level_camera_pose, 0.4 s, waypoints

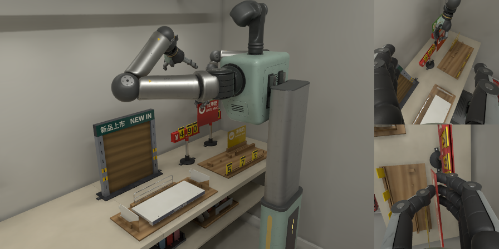R 74 520 1831, -29 95 -9, -67 -14 73, 0, tips 0 -9 144, 23 6 146, 0 6 146, -23 6 146. L -38 216 1490, 22 52 82, 95 6 -29, 126, tips 0 76 145, 23 -74 147, 0 -74 147, -23 -74 147. Base. Camera 898, -1 33 94, 100 2 0
R518630708471595491433486573000t500500500i500500500m500500500r500500500 L491554622522552582595506471126t500500500i500500500m500500500r500500500 B500500500

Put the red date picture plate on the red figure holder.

R483616698470595491432486572000t500525485i500486493m500487493r500487493 L490554622522552582595506471126
